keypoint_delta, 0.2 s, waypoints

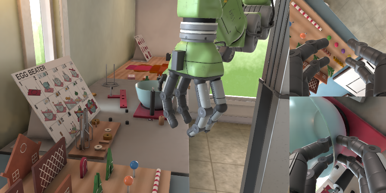R 104 341 1118, -20 81 55, 30 58 -76, 0, tips 18 -9 146, 18 5 145, -18 4 145, -18 -9 146. L 89 184 422, 0 100 0, 58 0 -81, 30, tips 19 23 146, 18 -23 146, -18 -22 146, -18 22 146. Base. Camera 1269, 1 31 95, 100 -3 0

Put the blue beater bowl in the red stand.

R502505500495496504497501497t500527483i500466475m500466475r500539472 L500500500497500504502500497t500500500i500500500m500500500r500500500 B500500500
